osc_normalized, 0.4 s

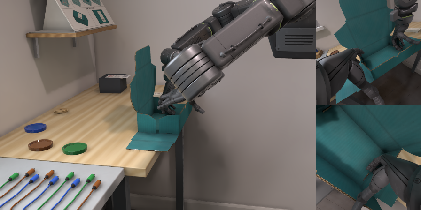R 472 -145 808, -57 -9 -81, 80 12 -58, 81, tips 13 -32 89, 16 64 105, 5 67 104, -10 67 103, -24 61 92. L 390 52 870, 9 -44 -90, -100 0 -10, 81, tips 12 30 91, 18 -109 91, 3 -109 91, -16 -93 97, -26 -103 72. Base. Camera 20 1153 1221, 37 -89 -28, -93 -37 -3

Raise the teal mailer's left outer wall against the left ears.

[0.000, 0.000, 0.000, 0.000, 0.000, 0.000, -0.99, 0.000, 0.000, 0.000, 0.018, 0.072, -0.008, -0.017, 0.036, 0.001, 0.000, 0.000, 0.000, 0.000, 0.000, 0.000, -0.131, 0.136, -0.172, 0.259, -0.347, -0.044, -0.99, -0.001, 0.004, -0.009, 0.000, 0.000, 0.000, 0.000, 0.000, 0.000, 0.026, -0.075, -0.042, 0.000, 0.000, 0.000, 0.000, 0.000, 0.000]
